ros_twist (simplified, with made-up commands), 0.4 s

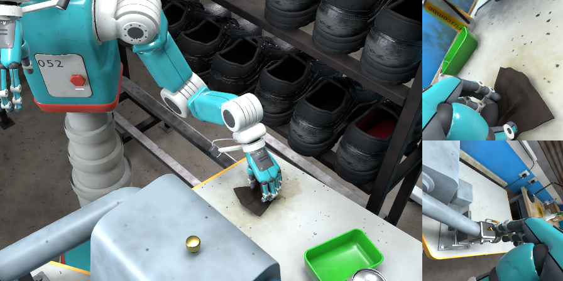R 344 34 1107, 0 0 -100, 100 0 0, 63, tips 10 -8 81, 14 69 82, 3 70 83, -8 70 80, -19 69 68. L 254 384 770, 1 1 -100, -83 -56 -2, 27, tips 11 -13 82, 14 -50 83, 3 -49 82, -8 -45 80, -18 -46 72. Camera 868 286 1550, -69 0 -72, 0 100 1

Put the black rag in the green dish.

right_twist: {linear: {x: 0.000, y: 0.002, z: 0.000}, angular: {x: 0.00, y: 0.00, z: 0.00}}
right_gripper: {position: 0.063}
right_thumb: {thumb_x: 0.000, thumb_y: 0.000, thumb_z: 0.000}
right_index: {index_x: 0.000, index_y: 0.000, index_z: 0.000}
right_middle: {middle_x: 0.000, middle_y: 0.000, middle_z: 0.000}
right_ring: {ring_x: 0.000, ring_y: 0.000, ring_z: 0.000}
right_little: {little_x: 0.000, little_y: 0.000, little_z: 0.000}
left_twist: {linear: {x: 0.040, y: 0.052, z: -0.001}, angular: {x: 0.00, y: 0.00, z: 0.00}}
left_gripper: {position: 0.027}
left_thumb: {thumb_x: 0.000, thumb_y: 0.000, thumb_z: 0.000}
left_index: {index_x: 0.000, index_y: 0.000, index_z: 0.000}
left_middle: {middle_x: 0.000, middle_y: 0.000, middle_z: 0.000}
left_ring: {ring_x: 0.000, ring_y: 0.000, ring_z: 0.000}
left_little: {little_x: 0.000, little_y: 0.000, little_z: 0.000}
